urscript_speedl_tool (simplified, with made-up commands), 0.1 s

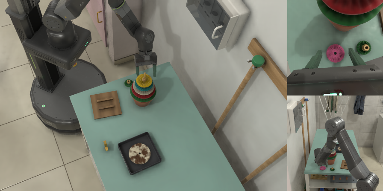R 88 1412 925, 8 89 -45, -98 0 -17, 76. Base. Camera 1454, 5 87 49, 100 -5 0

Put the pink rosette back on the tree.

speedl(in_tool([-0.023, 0.009, 0.046, 0.00, 0.00, 0.00]), a=5)
rq_move(79)
set_base([0.000, 0.000, 0.00])
